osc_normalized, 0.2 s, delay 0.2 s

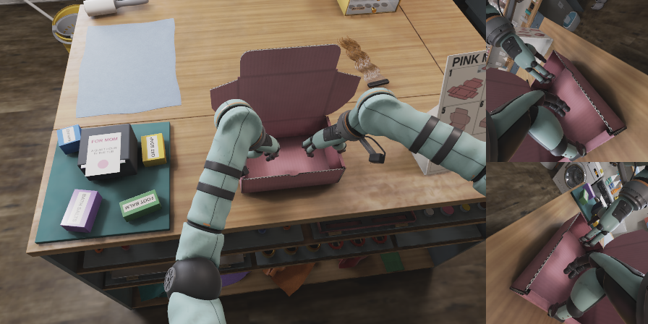R 649 -56 936, 19 -25 -95, 22 95 -21, 55, tips 9 4 104, 18 72 105, 4 72 105. L 650 114 936, 18 26 -95, -23 95 21, 57, tips 9 -3 104, 18 -72 105, 3 -73 105. Base. Camera 223 208 1606, 53 -8 -84, -13 -99 1

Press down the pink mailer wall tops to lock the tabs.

[0.008, -0.002, 0.094, -0.001, 0.009, -0.002, 0.16, -0.001, -0.018, -0.001, 0.000, 0.000, 0.000, 0.000, 0.000, 0.001, 0.005, 0.008, 0.089, -0.002, 0.009, 0.012, -1.00, 0.004, 0.056, -0.027, 0.000, -0.007, -0.004, 0.000, -0.016, 0.001, 0.000, 0.000, 0.000]
